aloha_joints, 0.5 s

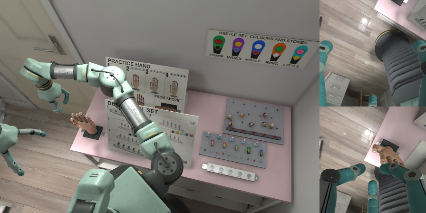R joints 99 16 -83 63 -127 121 -22, 609 -87 270, 2 6 -100, -88 -48 -5, 30, tips 0 -23 147, 20 11 146, -20 12 147. L joints 122 26 -90 96 -104 125 -61, 441 100 398, 0 0 -100, 0 -100 0, 142, tips 0 82 147, 71 -41 147, -71 -41 147. Torso joints 368. Base. Camera -131 -108 1149, 41 -28 -87, -68 -73 -8
[2.121, 0.456, -1.564, 1.679, -1.819, 2.189, -1.066, 1.00, 0.000, 0.082, 0.147, 0.071, -0.041, 0.147, -0.071, -0.041, 0.147, 1.724, 0.271, -1.455, 1.102, -2.215, 2.120, -0.380, 0.21, 0.000, -0.023, 0.147, 0.020, 0.011, 0.146, -0.020, 0.012, 0.147, 0.368, 0.000, 0.000, 0.000]

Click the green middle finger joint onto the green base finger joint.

[2.118, 0.457, -1.563, 1.683, -1.820, 2.186, -1.062, 1.00, 0.000, 0.082, 0.147, 0.071, -0.041, 0.147, -0.071, -0.041, 0.147, 1.853, 0.430, -1.444, 1.294, -2.199, 2.286, -0.273, 0.21, 0.000, -0.023, 0.146, 0.020, 0.011, 0.146, -0.020, 0.012, 0.147, 0.369, 0.000, 0.000, 0.000]
